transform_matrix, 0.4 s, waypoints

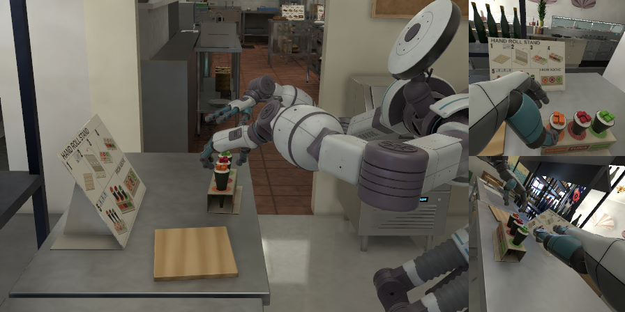R 721 -328 139, 27 32 -91, 58 70 42, 59, tips 89 108 107, 47 180 116, 8 194 121. L 728 54 171, 12 -58 -80, -99 -13 -5, 64, tips 21 -16 153, 30 -100 154, 5 -100 154. Base. Camera 673 1485 660, 2 -95 -31, -100 -3 2
right matrix: -0.770 0.577 0.271 0.721 0.637 0.701 0.321 -0.328 -0.005 0.420 -0.907 0.139; gripper: 0.059; thumb: 0.089 0.108 0.107; index: 0.047 0.180 0.116; middle: 0.008 0.194 0.121
left matrix: 0.080 -0.990 0.116 0.728 -0.801 -0.133 -0.584 0.054 0.594 -0.046 -0.803 0.171; gripper: 0.064; thumb: 0.021 -0.016 0.153; index: 0.030 -0.100 0.154; middle: 0.005 -0.100 0.154
base: 0.000 0.000 0.000

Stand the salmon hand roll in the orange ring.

right matrix: -0.770 0.577 0.271 0.722 0.638 0.701 0.320 -0.327 -0.005 0.419 -0.908 0.138; gripper: 0.058
left matrix: 0.079 -0.990 0.113 0.684 -0.802 -0.130 -0.583 0.083 0.592 -0.044 -0.805 0.234; thumb: 0.022 -0.016 0.153; middle: 0.005 -0.099 0.154
base: 0.001 0.000 0.000
